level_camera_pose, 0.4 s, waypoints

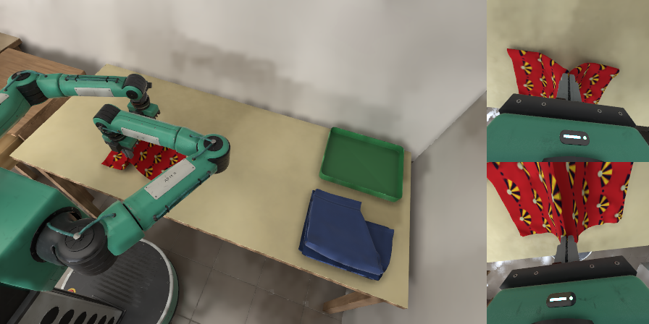R -415 873 595, 0 100 0, 95 0 -30, 2. L -363 874 747, 1 100 0, 95 -1 -32, 2. Base. Camera 1006, 3 84 55, 100 -4 0
R396718399500600500595500470002 L409718437501600500595499468002 B500500500

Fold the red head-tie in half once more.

R402707397500600499595499470001 L415707435501600499595499468000
